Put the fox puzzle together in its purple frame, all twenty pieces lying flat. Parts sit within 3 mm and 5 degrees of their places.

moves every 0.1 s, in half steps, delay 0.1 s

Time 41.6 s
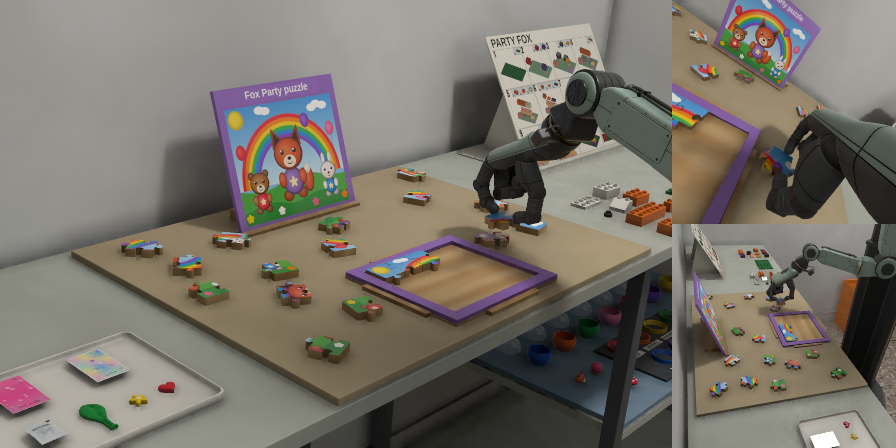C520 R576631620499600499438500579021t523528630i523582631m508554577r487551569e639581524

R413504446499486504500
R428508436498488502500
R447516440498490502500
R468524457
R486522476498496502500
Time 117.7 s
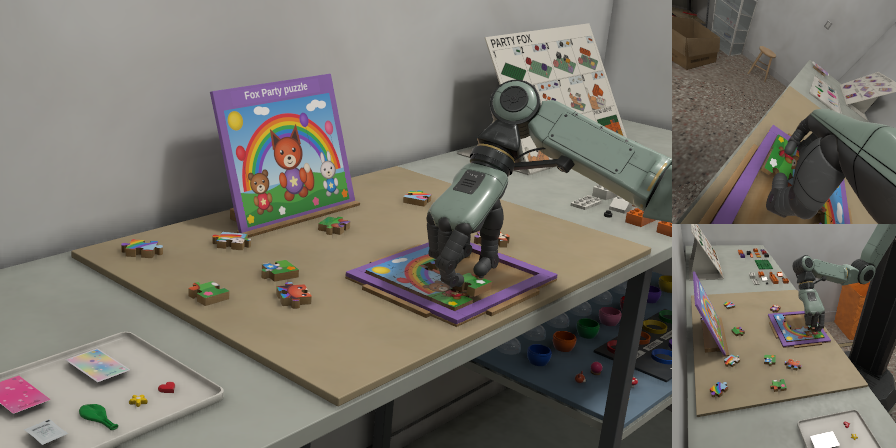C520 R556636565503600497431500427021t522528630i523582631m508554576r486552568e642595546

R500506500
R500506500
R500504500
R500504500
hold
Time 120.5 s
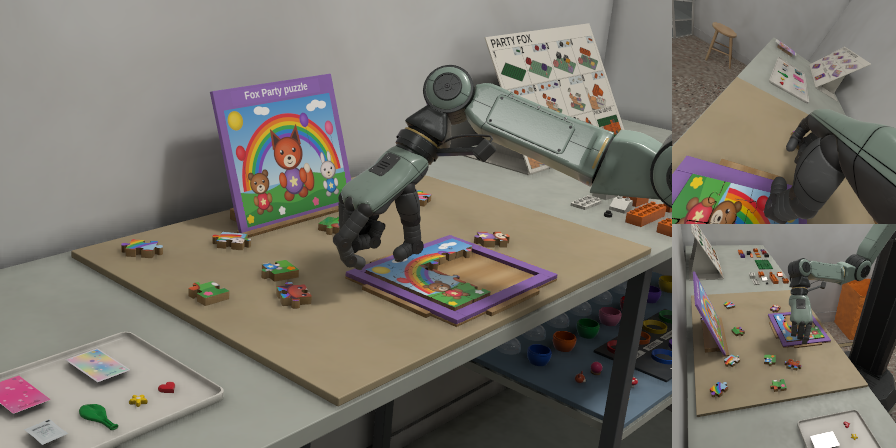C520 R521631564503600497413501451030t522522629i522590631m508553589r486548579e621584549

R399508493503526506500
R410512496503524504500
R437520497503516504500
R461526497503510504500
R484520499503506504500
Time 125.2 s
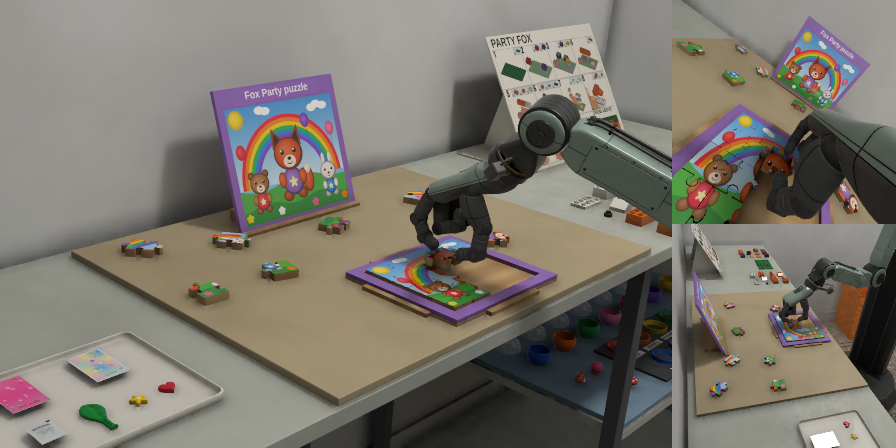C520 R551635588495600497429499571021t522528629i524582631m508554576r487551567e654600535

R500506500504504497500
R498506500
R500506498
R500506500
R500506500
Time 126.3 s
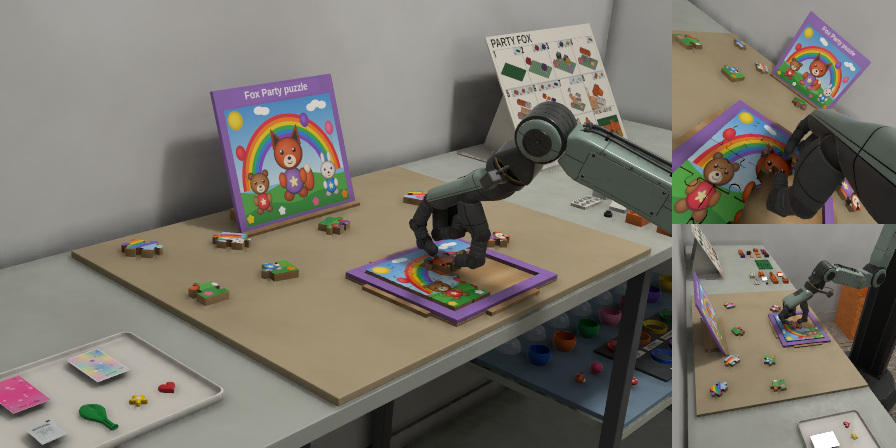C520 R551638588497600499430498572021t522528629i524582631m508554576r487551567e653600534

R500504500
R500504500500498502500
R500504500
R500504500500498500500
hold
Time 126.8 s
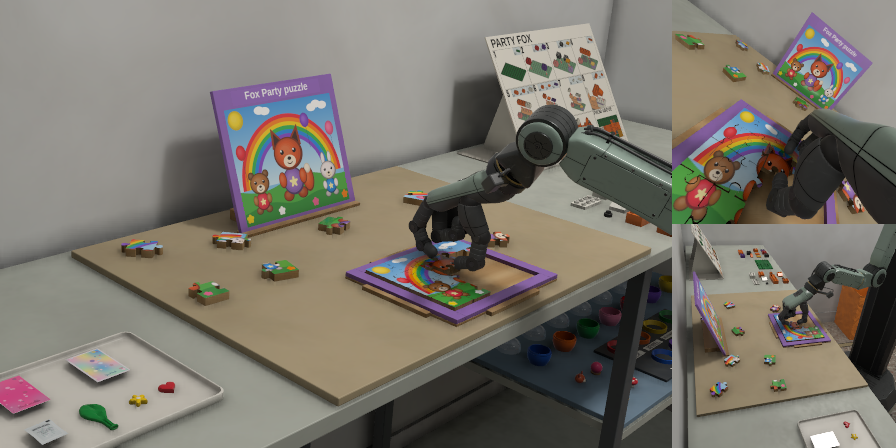C520 R551639588496600499429498571021t522528629i524582631m508554576r487551567e654600534

hold
hold
Rt501506498i501494498
R502498500t500499500i500499500
R500496500i500501500
R500494502
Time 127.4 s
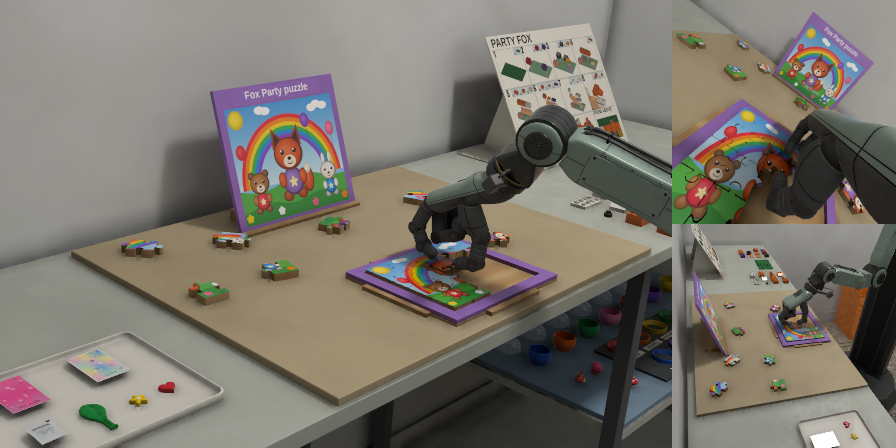C520 R551639588496600499429498570021t523528629i524582631m508554576r487551567e654600534

R508480511500506500500t500499500i500502500m500500501r500500501
R516468524500514500500t500496500i499505500m500499506r500498506
R535468549500526498500t499495500i498507500m500498509r500497508
R552472576500538498500m500498509r500497508
R560482589500546498500m500500507r500499506
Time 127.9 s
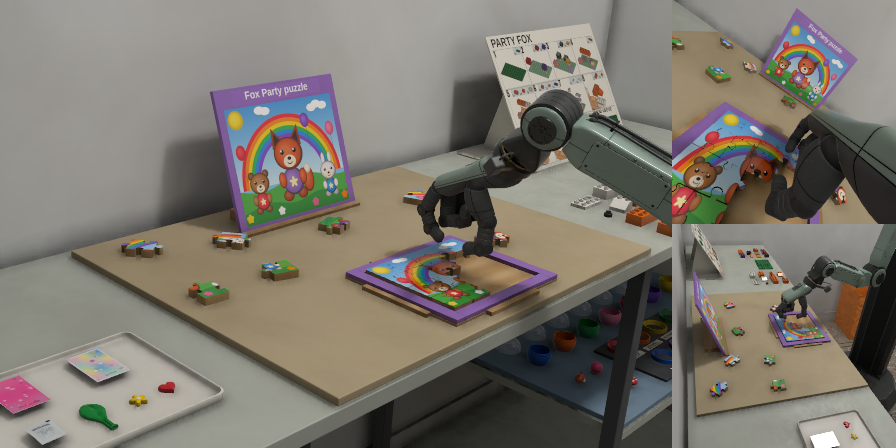C520 R556633594496600499437498578027t522524629i523588631m508553582r487549572e654600535

R563494594501548496500r500500504
R561506593501548496500m500501502
R557514583501544496500m500500501r500500502
R541522562501532496500m500500501
R525528536502520498500
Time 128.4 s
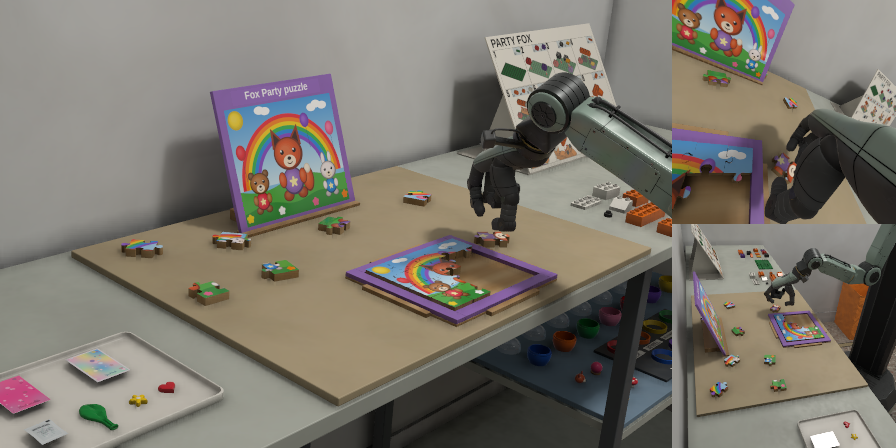C520 R573632619498600500476500597030t522522629i522590631m508553589r487548579e652599541

R513520516502510498500
hold
hold
hold
R492512499
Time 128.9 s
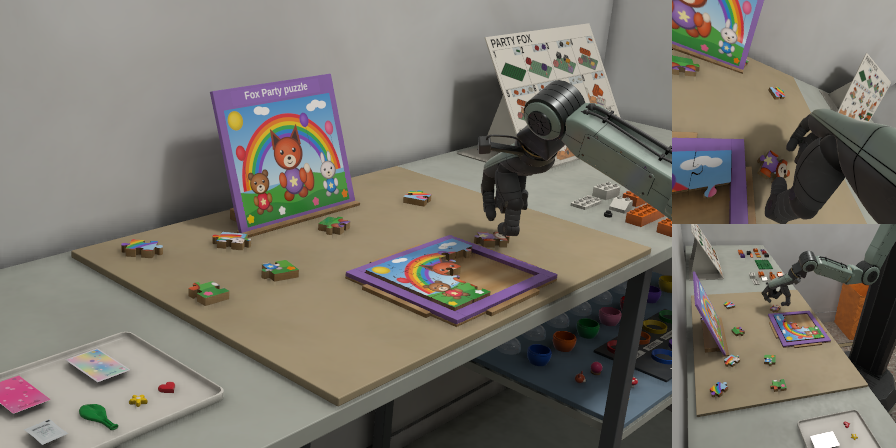C520 R576636624499600500485500599030t522522629i522590631m508553589r487548580e651598542

R487522498
R489522498
R494518499
R498510500
hold
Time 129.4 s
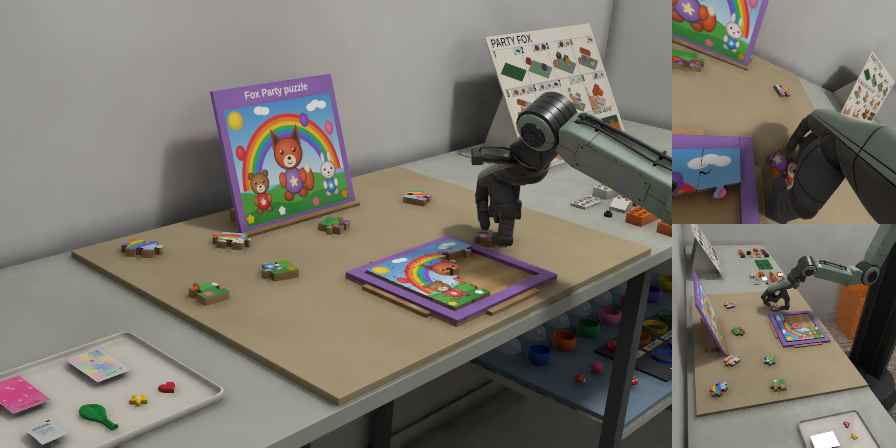C520 R574641623500600500485500599030t522522629i522590631m508553589r487548580e651598542

hold
hold
Rt500503499i500496499
Rt501505499i501495499
hold
Rt500504500i500495500
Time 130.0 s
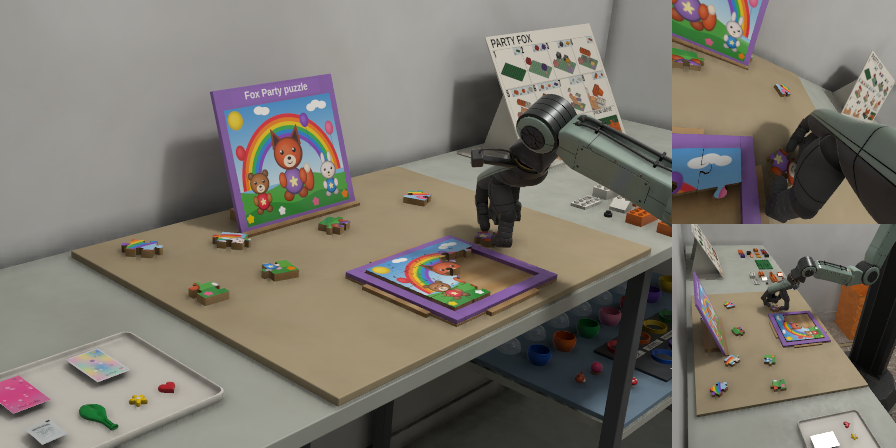C520 R574641623500600500485500599027t522524629i522588630m508553589r487548580e651598542

Rt500503500
Rt500503500i500496500
Rt500499500i500500501
Rt501502499i501496499m500500499r500500499
Rt501506498i501492497m500500496r500500496
Ri501493497
R500494500t500508498i501491497m500500496r500500496
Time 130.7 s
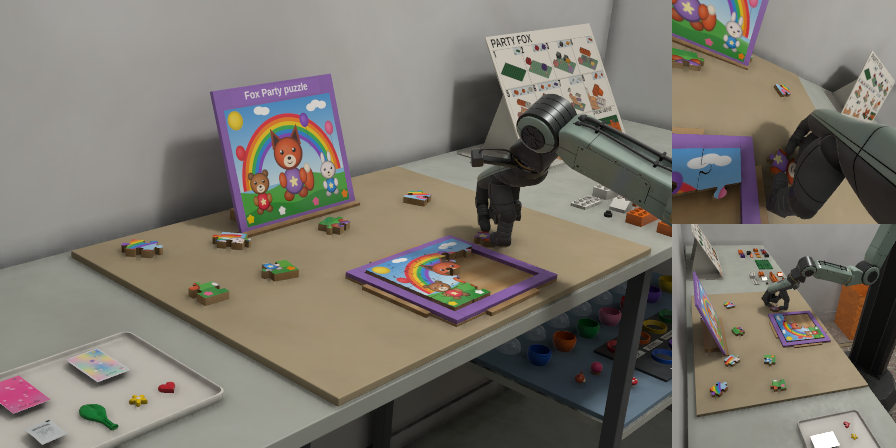C520 R574641623500600500485500599020t522528629i523582630m508553588r487548578e651598542

R500482500t500509497m500500496r500500497
R497470494500492500500i502490497m500500496r500500497
R493462483500478502500t501510496i502489496m500500496r500501497
R491466473500462502500t501511496m500500496r500501497
R488476466500450500500
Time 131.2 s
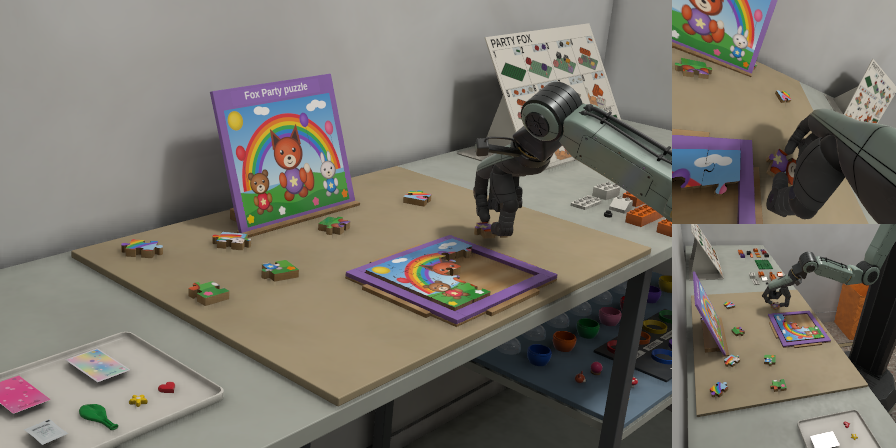C520 R573635622499600501478499597020t522529629i523582631m508553581r487548573e651599542

R485486460500444500500i502488495m500501497r500501497
R485492460498442502500
R487496460498440502500
R485496460498442502500m500500499r500502498
R485496458498442500500
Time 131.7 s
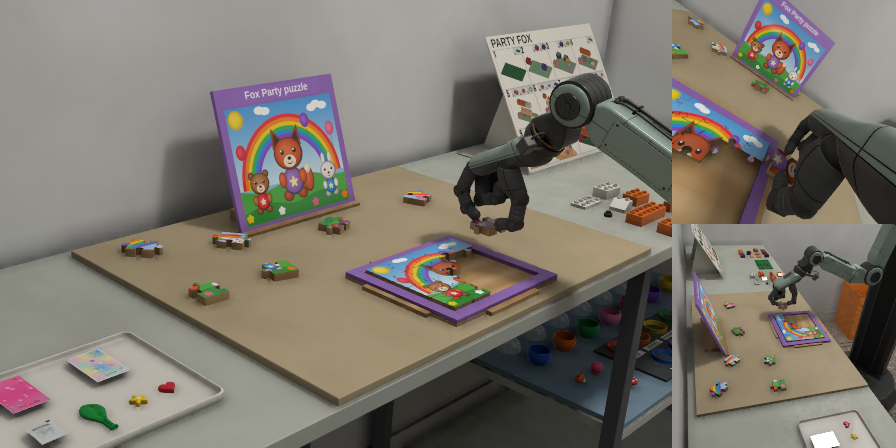C520 R570631612499600500436499577020t523529629i523582631m508554577r487550569e657600539

R485500460498442500500
R485500460496442501500
R485500460496442501500
R485500460496442501500
R485502458496442501500
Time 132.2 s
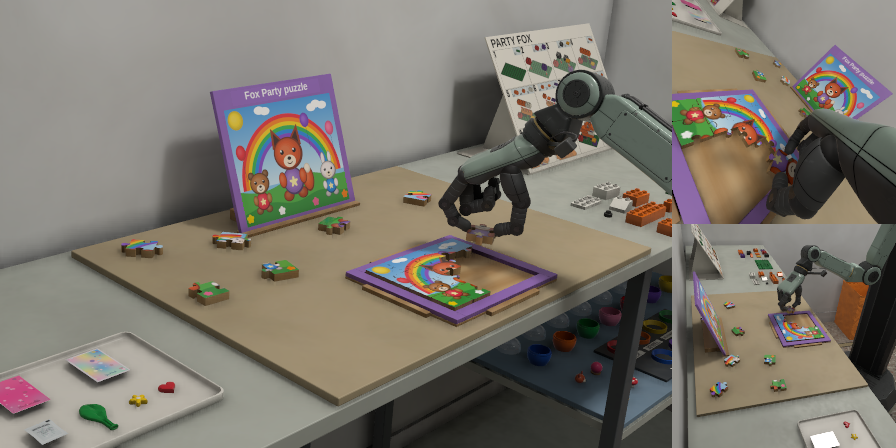C520 R565631600499600499403499525020t523529629i523582631m508554576r487552567e656600542

R485502460498442500500
R485502460498440500500
R483502458496440499500
R483504458496442499500
R485506460496444499500
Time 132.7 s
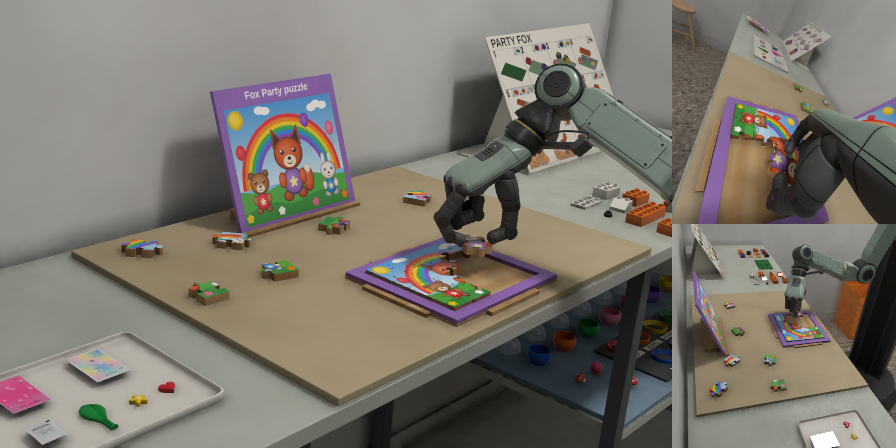C520 R561631588500600497405499469020t523529629i523582631m508554576r487552567e649597548

R485506462498446498500
R488510468498454498500
R492520477498468500500
R496518487498484500500
R499508496
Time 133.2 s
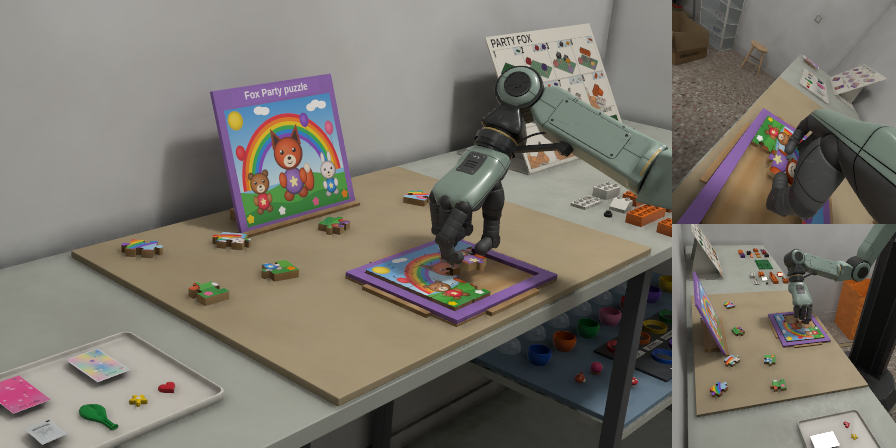C520 R557634579502600497428499430020t523529629i523582631m508554576r487552567e640593553

hold
R500500500500500500500
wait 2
R500504502502498502500
R500506502
R500506500
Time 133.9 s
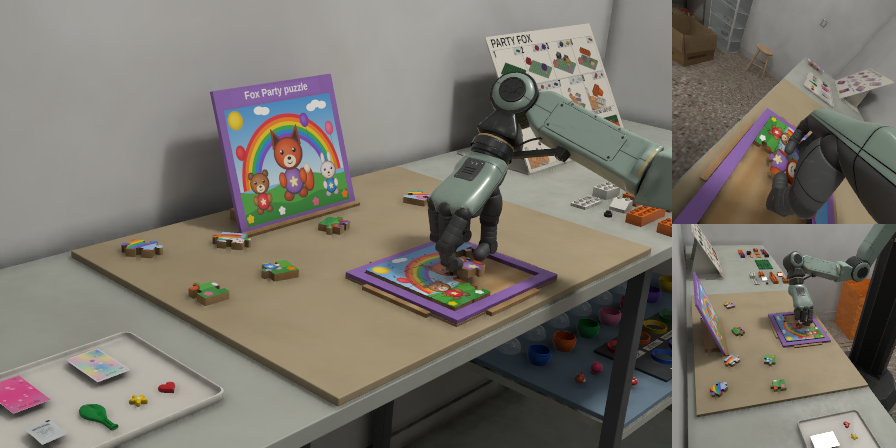C520 R557636579502600497430499428020t523529629i523582631m508554576r487552567e640592553

R500506500
R500506500
R500506500
R500506498
hold
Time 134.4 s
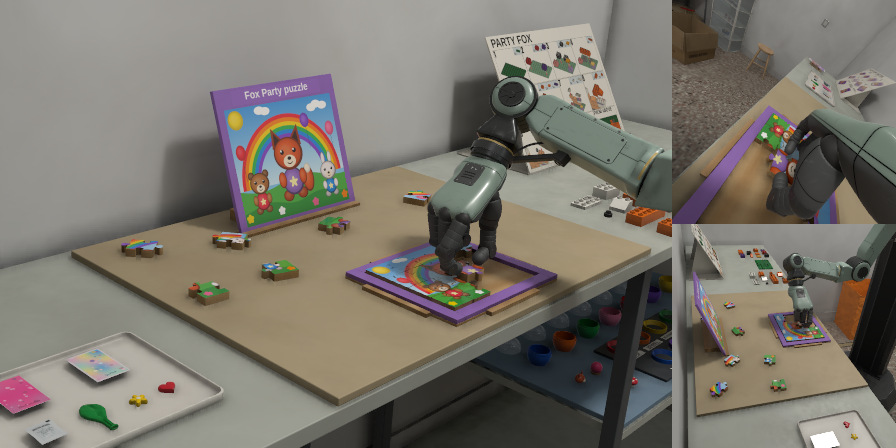C520 R557638579502600497430499428020t523529629i523582631m508554576r487552567e640592552

hold
hold
R500502500
R500504502502500500500
hold
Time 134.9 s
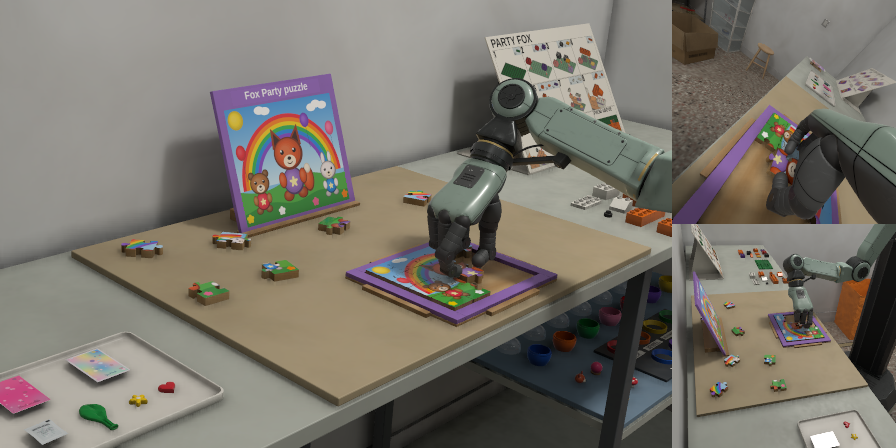C520 R557638579502600497430499428020t523529629i523582631m508554576r487552567e640593552

R500502500
R500504498500498500500
hold
R500500500
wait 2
Rt500506498i501494498
R500498500t500501500i500499500
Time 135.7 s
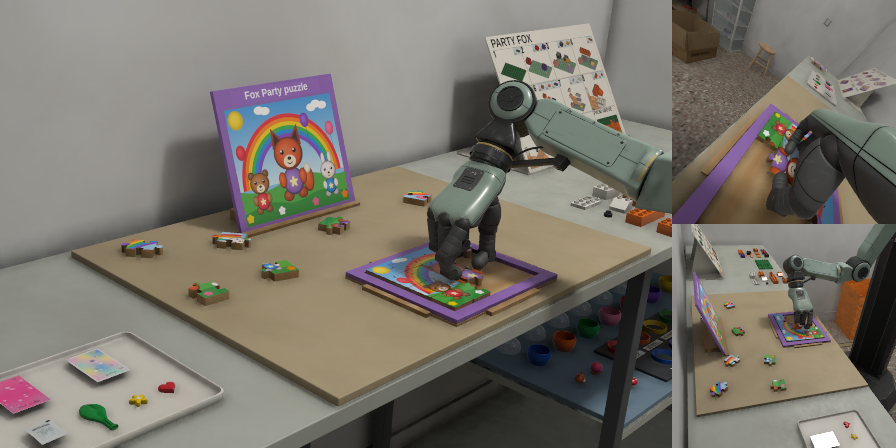C520 R557639579502600498431500428020t523529629i523582631m508554576r487552567e640593552

R500496500t500499500i500501500
R500494500
R500484500t500498500i500502500
R500472500t500496500i499505500m500499505r500498505
R500466500t499494501i499507500m500500507r500499506
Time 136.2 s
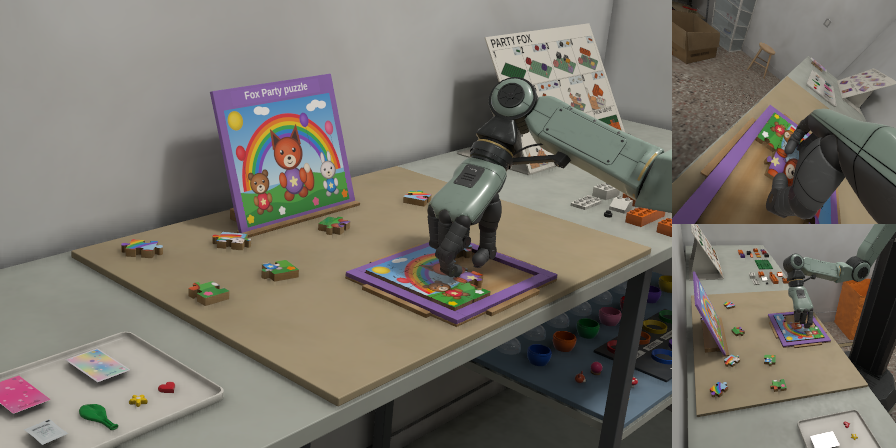C520 R557637579502600498431500428022t522527629i523584631m508554576r487552567e640592552

R500466500t500496500m500500507r500499506
R500480500m500500507r500499506
R500494500m500499506r500499506
Rr500499505
Rm500500502
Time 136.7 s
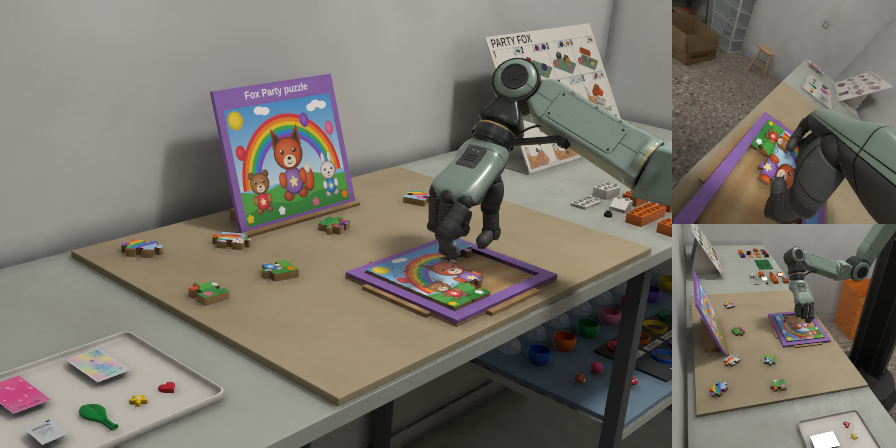C520 R557631579502600498431500428030t522522629i522590631m508552587r487549577e639592553

Rt499500500r500499501
B506500502
B516500505
B527500508
B537500511
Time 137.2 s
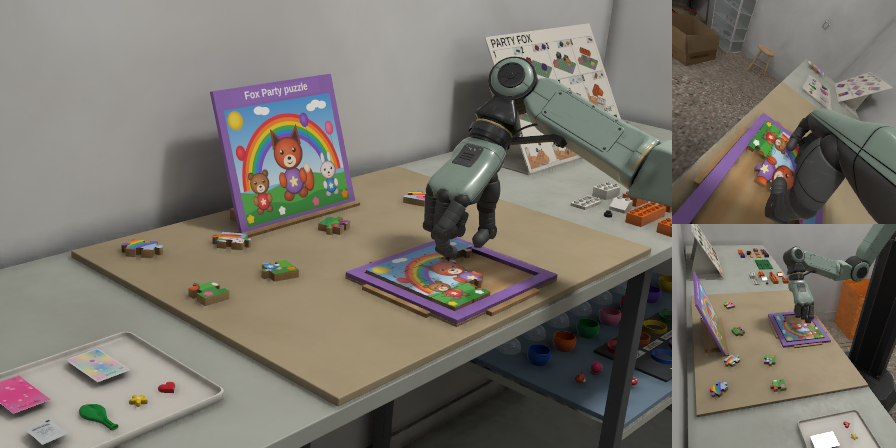C520 R554630578501600498432500427030t522522629i522590631m508552589r487548580e636592553

B545501514
B551501517
B555501516
B556501517
B555501517
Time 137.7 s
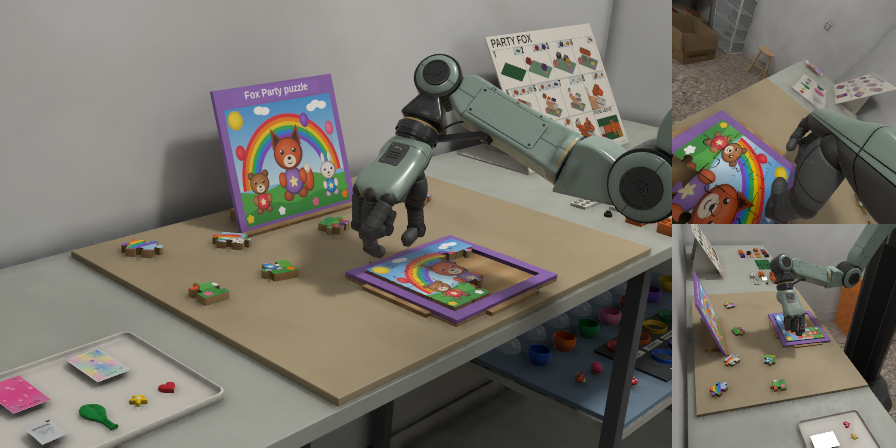C520 R526631576502600498436500423030t522522629i522590631m508552589r487548580e609592556

B553501516
B548501514
B540501512
B530500509
B520500505
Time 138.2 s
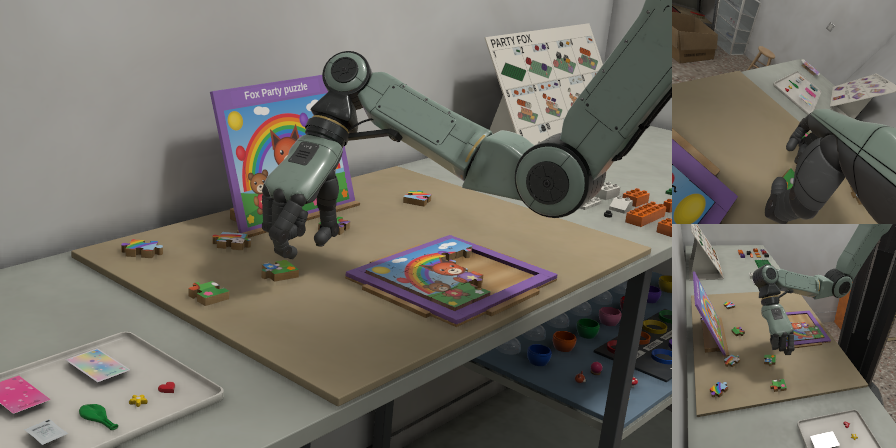C520 R495631572503600498440500420030t522522629i522590631m508552589r487548580e580592557

B510500503
B508500501
B516500500
B529500500
B541500500
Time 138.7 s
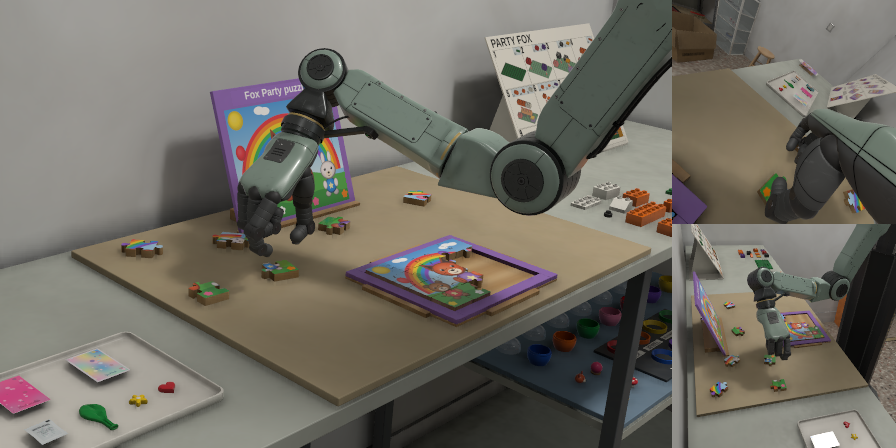C520 R488630572502600498441500419030t522522629i522590631m508552589r487548580e571592557

B548500500
B550500500
B548500500
B542500500
B533500500
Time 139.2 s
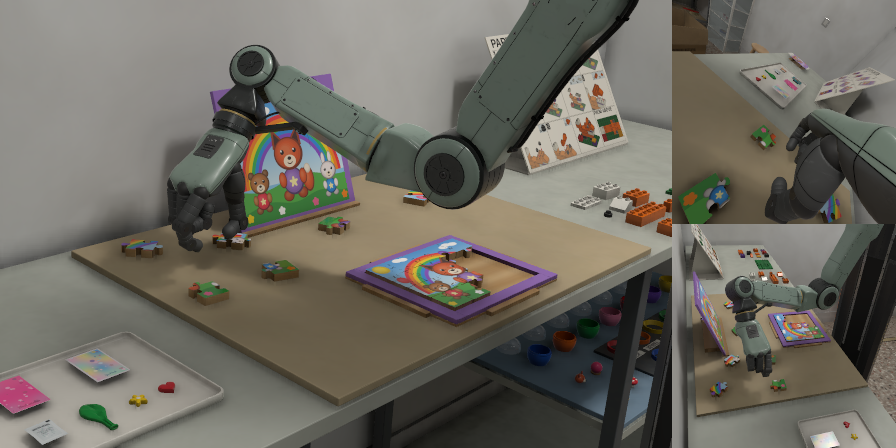C520 R462631575502600498441500419030t521522629i522590631m508552589r487548580e546592560

B521500500
hold
hold
hold
hold
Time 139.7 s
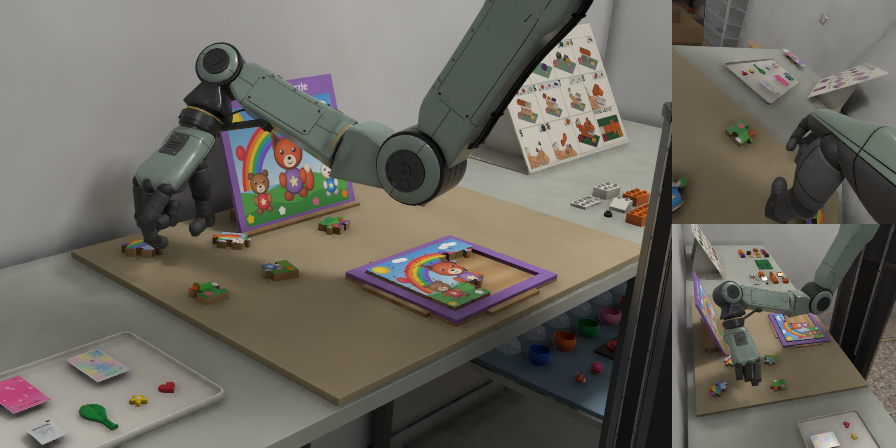C520 R452631576502600498441500419030t521522629i522590631m508552589r487548580e536592561

hold
hold
hold
hold
hold
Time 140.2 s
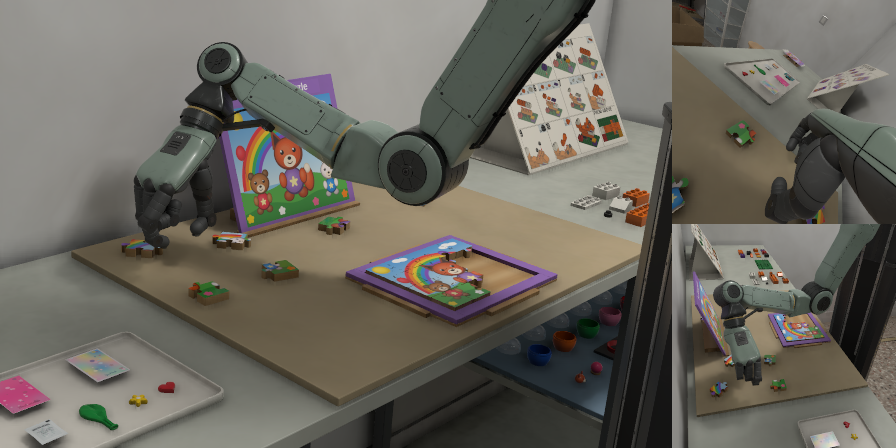C520 R452631576502600498441500419030t521522629i522590631m508552589r487548580e537592561

hold
R492500510500512500500
R485500521500524500500
R479500530500536502500
R472500537500548502500
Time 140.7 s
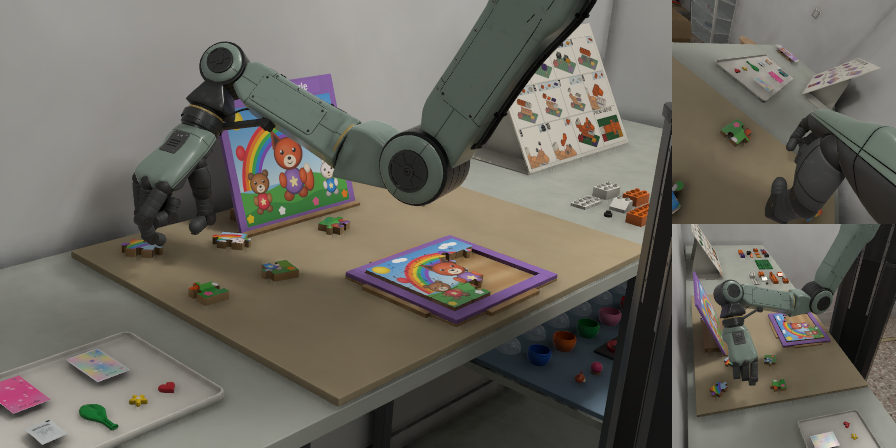C520 R451631578502600498434500425030t521522629i522590631m508552589r487548580e537592562

R468500540502554502500
R465500543502554502500
R465502543502554502500
R467506544502556502500
R469510542502554502500
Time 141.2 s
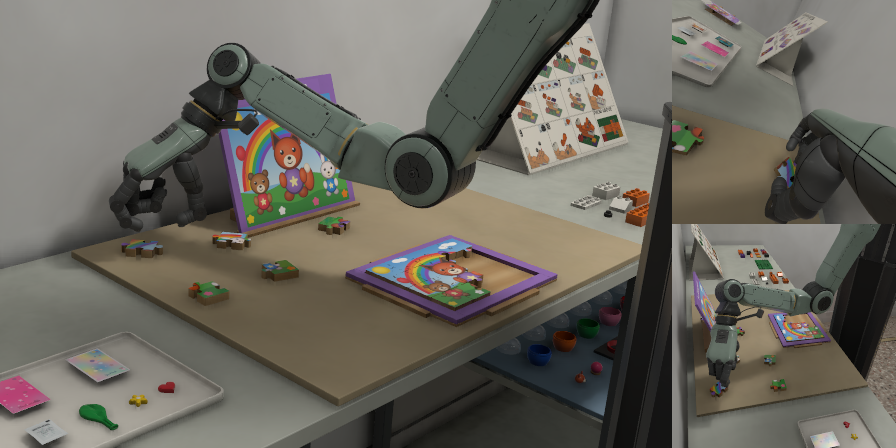C520 R442631590501600498406500465030t521522629i522590631m508552589r487548580e539593561

R470514536502548502500
R478518526504536501500
R487522517504522501500
R493516507502510502500
hold
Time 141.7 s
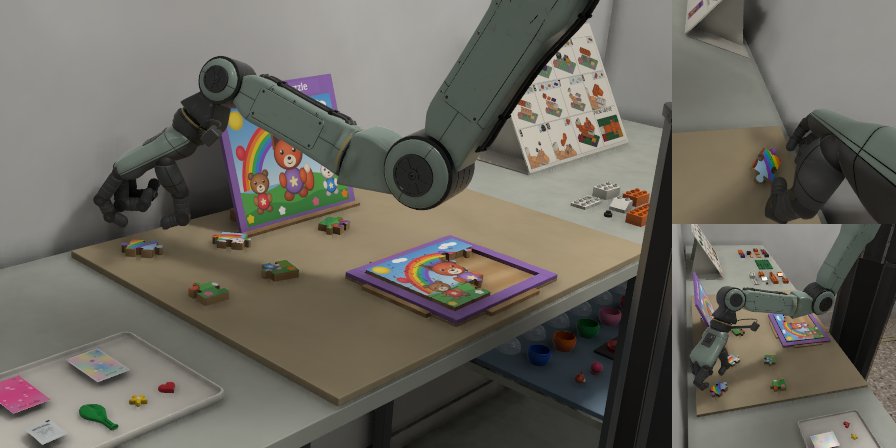C520 R435636599500600499400500503030t521522629i522590631m508552589r487548580e538593560

hold
hold
R503512493
R505522491500502500500
R503524493
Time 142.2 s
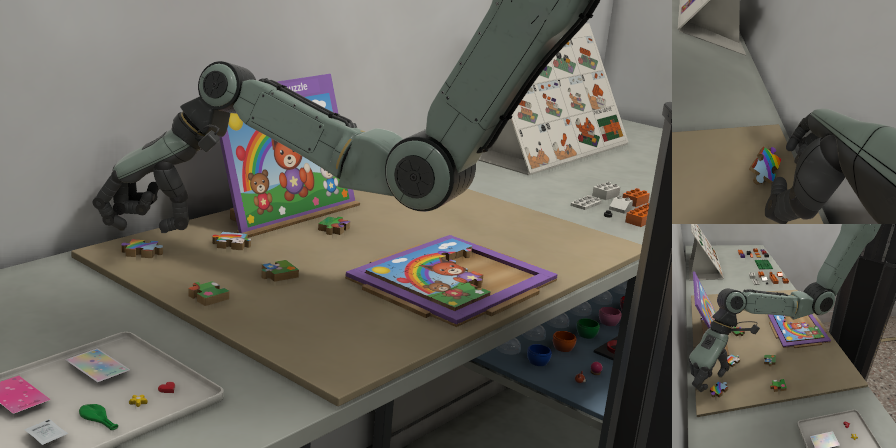C520 R435637598500600500400500504030t521522629i522590631m508552589r487548580e539593559

R501518496
R502512498
hold
hold
hold
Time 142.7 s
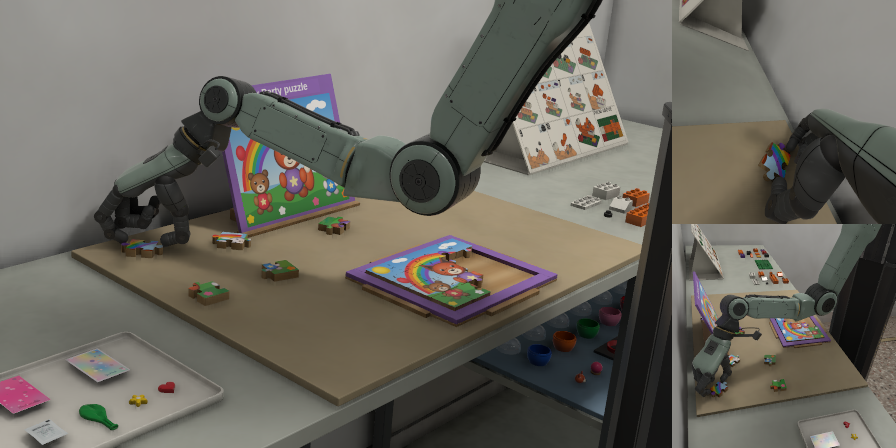C520 R436641597500600499400500505030t521522629i522590631m508552589r487548580e540594558

Rt501503499i500496499
Rt501505499i500495499
hold
Rt500504500i501495500
Rt500503500i501495500
Rt500503500i501495500
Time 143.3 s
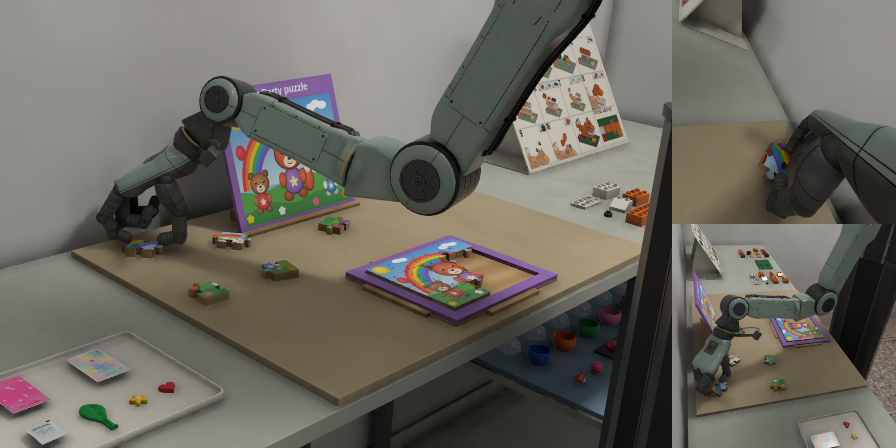C520 R436641597500600500400500505021t522528628i523584630m508552589r487548580e540594558

Rt500499500i500499500
Rt500504499i500495498m500500498r500500498
Rt501508497i501491496m500500496r500500496
Rt501510497i502490496
R500494500t501512497i502488496m500500496r500500496
R500480500m500500496r500500497
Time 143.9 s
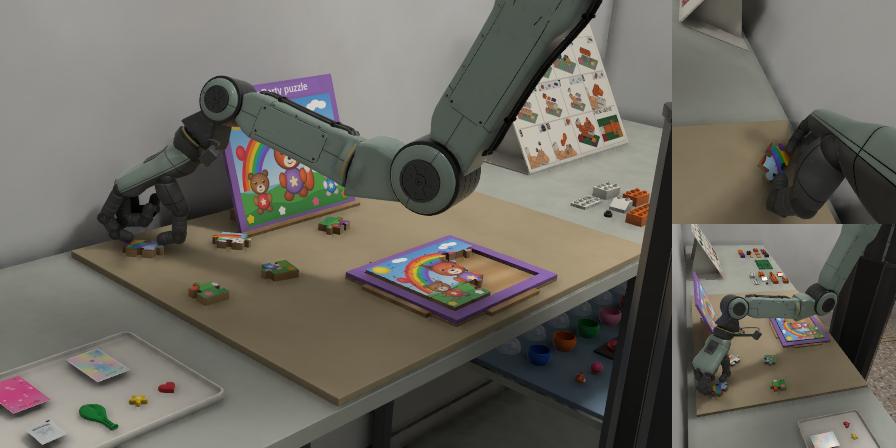C520 R436641597500600500400500505020t522528629i523583630m508553586r487548576e540594558

R511466496t501512496m500500496r500500497
R539456489m500500496r500501497
R569458488500502500500
R596472489500506500500m500500496r500501497
R610488493498512500500
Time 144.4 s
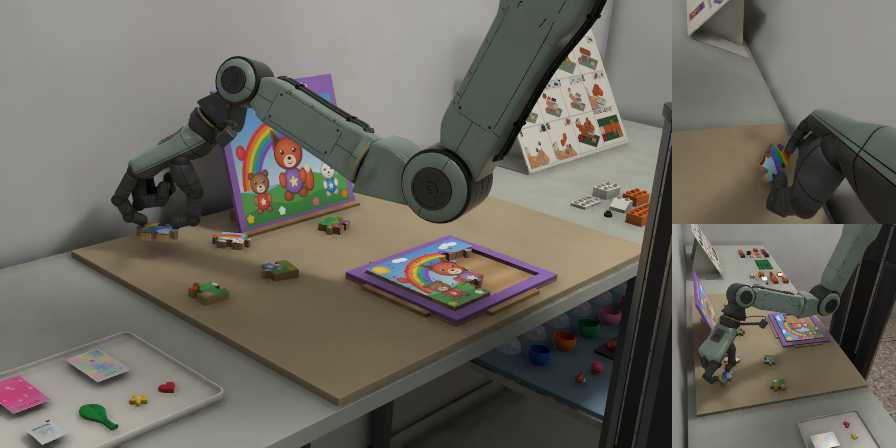C520 R444632595499600500400499506020t522528630i523582631m508553580r487549571e546597556

R615498498498518498500m500501497r500501497
R616502502498522498500
R616502504498522498500
R616502504498522498500r500502499
R616502504498522498500
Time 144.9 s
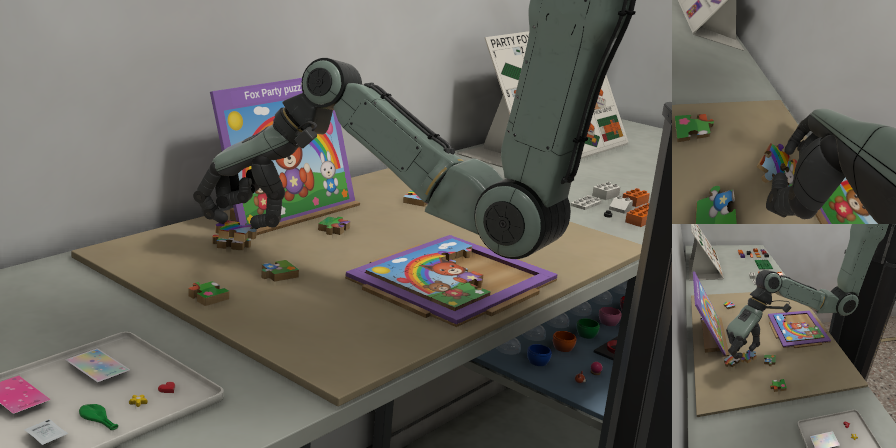C520 R475631595498600499403498522021t522528630i523582631m508554576r487550568e570602542

R616502504497520496500
R614502504499520496500
R614502502500522498500
R612502503500522498500
R606502504500520498500
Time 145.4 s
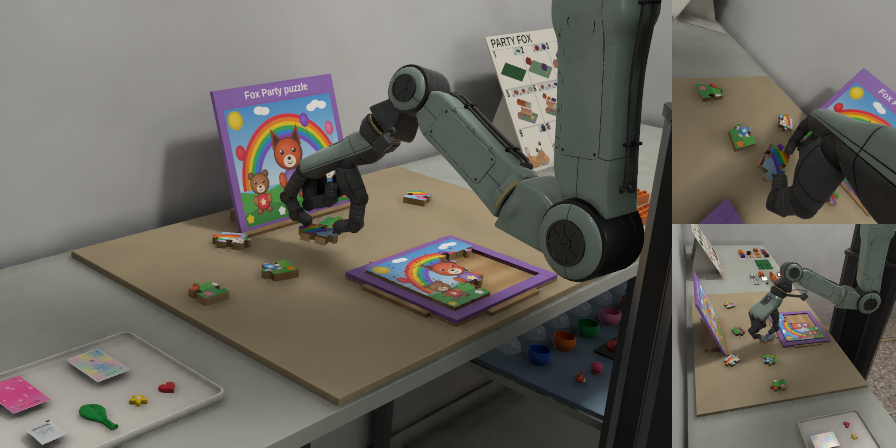C520 R507631595497600498409498542021t523528630i523582631m508554576r487552567e587601523

R596502503500518498500
R588502503500516498500
R582502502498514498500
R577502501498514498500
R574502503500514498500
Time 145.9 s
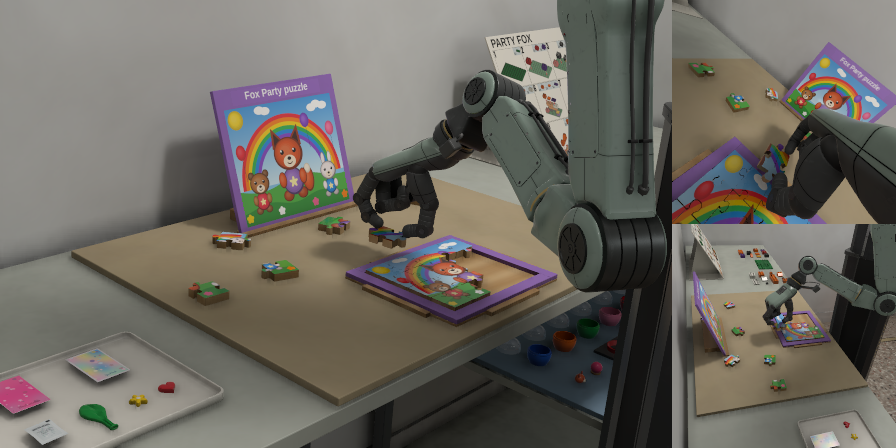C520 R533631596496600497417498556021t523528630i523582631m508554576r487552567e584597504

R572504504499514496500
R569506502500514498500
R569508502500512498500
R562514503500510498500
R549524502498510498500
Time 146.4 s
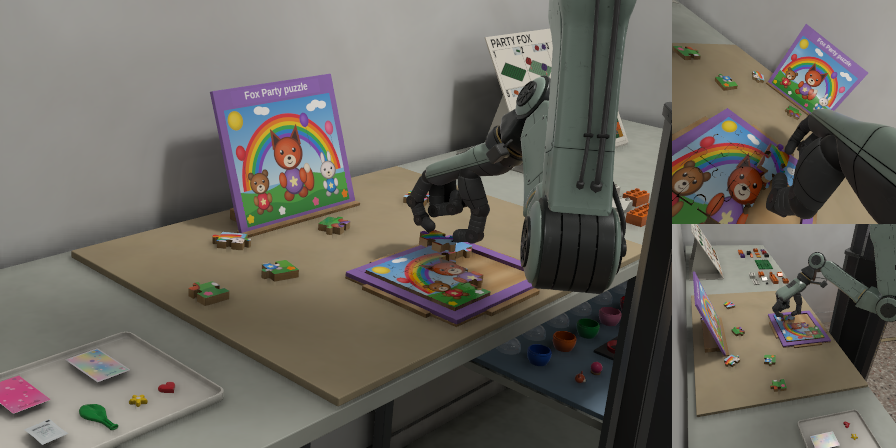C520 R553631596495600498425498566021t523528630i523582631m508554576r487552567e570595498

R533524502
R514514502
hold
hold
hold
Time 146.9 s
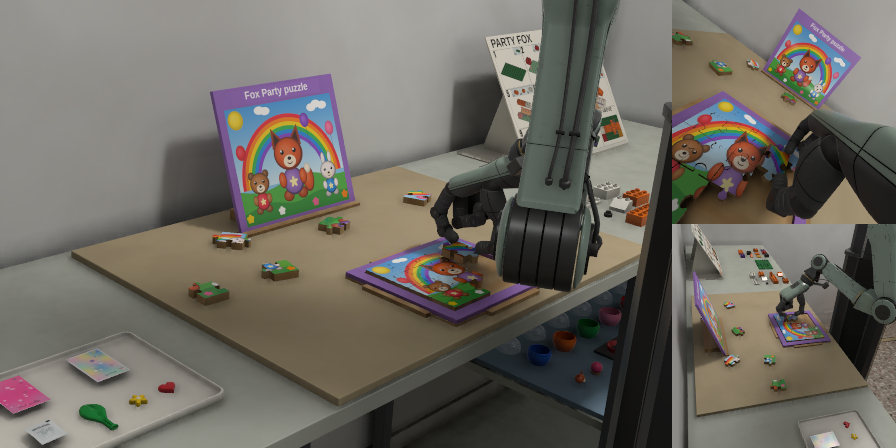C520 R560636596495600497428499569021t523528630i523582631m508554576r487552567e565595499

R500502502498500500500
R501502504496498503500
R499502504497498505500
R498504502496498503500
R500506500
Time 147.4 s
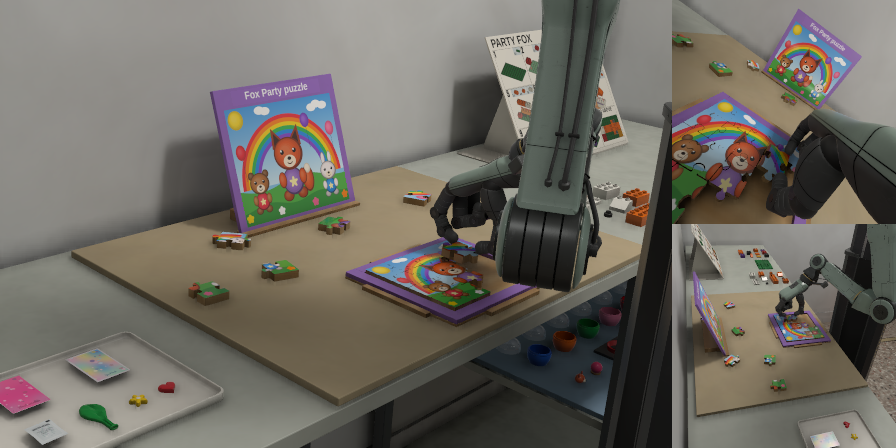C520 R560636597494600495427499569021t523528630i523582631m508554576r487552567e565596501

R502506500
R500504500
R500504500
R500506500
hold
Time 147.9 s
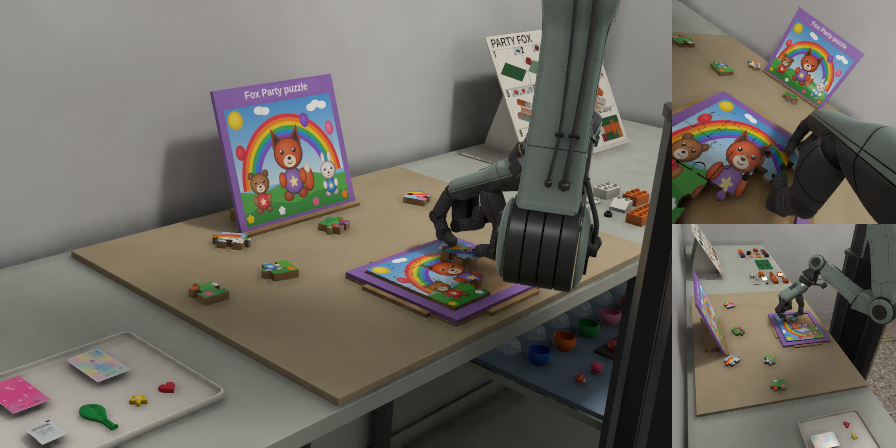C520 R560637597494600494427499568021t523528630i523582631m508554576r487552567e565596502

R500502500
hold
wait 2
R500502500
R500504500498500502500
R500504500
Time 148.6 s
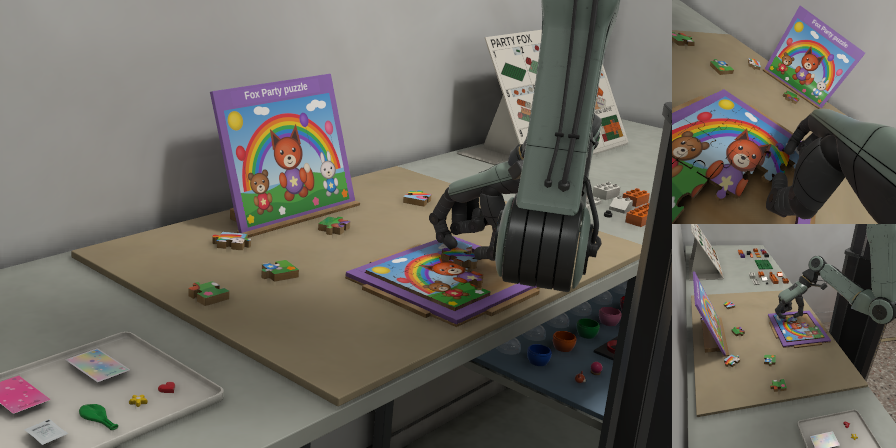C520 R560638597493600494427499568021t523528630i523582631m508554576r487552567e565596502

hold
R500502500
hold
hold
hold
Rt500506497i501494498
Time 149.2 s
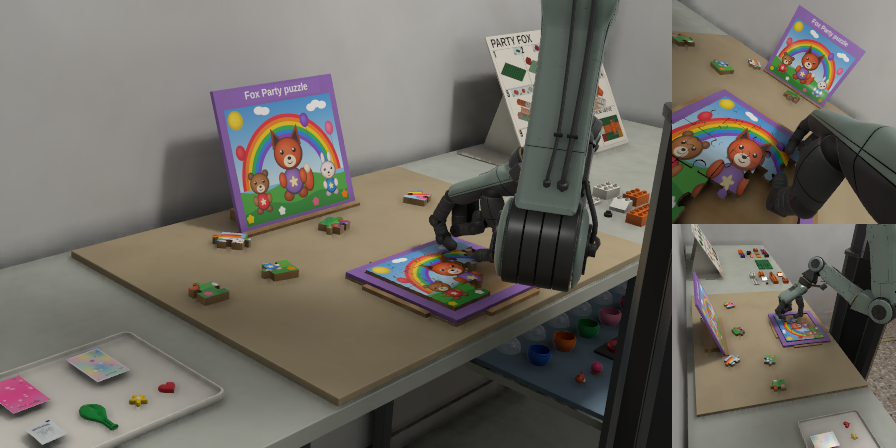C520 R560639597493600493427499568021t523528630i523582631m508554576r487552567e565596502

R500498500t499500500i500499500
R500496500t500499500i500501500
R498492500
R490482502t501498500i500502500
R478472502500498498500t500496500i499505500m500499506r500498505
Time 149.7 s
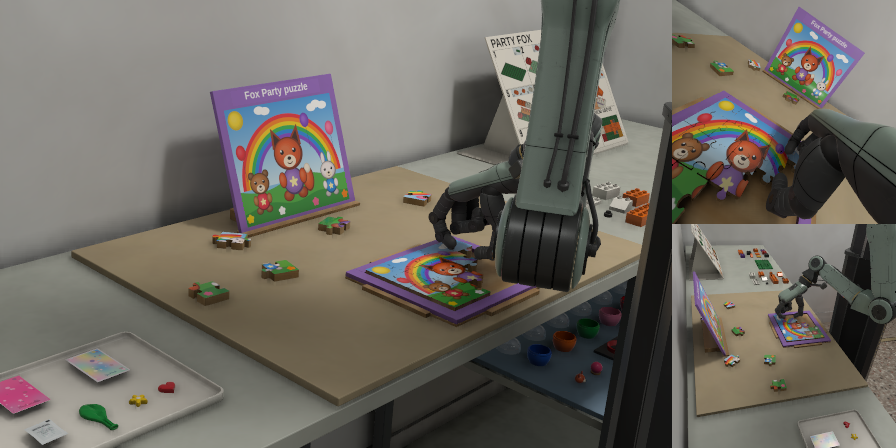C520 R559638597493600493427499568022t522527629i523583631m508554576r487552567e565596502

R458472503502496498500t499494501i499507500m500499507r500498506
R442478506504496499500t499497500m500500507r500499506
R436482505504496499500m500500507r500499506
R434488506502496500500t500500499m500500506r500499506
R434492506502496500500r500498505
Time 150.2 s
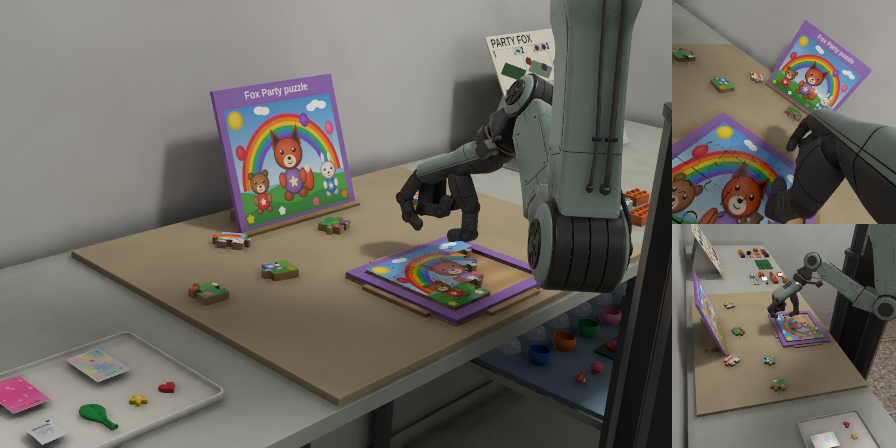C520 R546631598495600495425500566030t522522630i522590631m508553586r487550576e575596502

R432494508504496499500m500500502
R430496506504496499500
R426496507502496500500
R424496507502496500500
R418496508504496499500
